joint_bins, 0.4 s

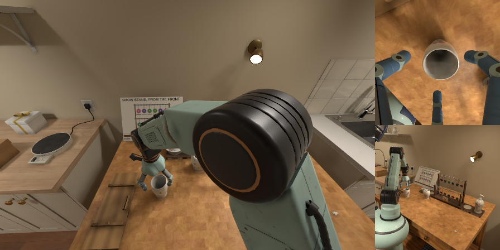R joints -40 27 99 -3 51 92, 387 328 133, 0 0 -100, 64 -77 0, 96, tips 0 -56 147, 48 28 147, -49 28 147. Torso joints 318. Base. Camera 55 207 684, 79 -3 -61, -4 -100 0

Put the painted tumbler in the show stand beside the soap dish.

131 135 132 128 116 126 174 128 128 128 128 128 128 128 128 128 128 128 128 128
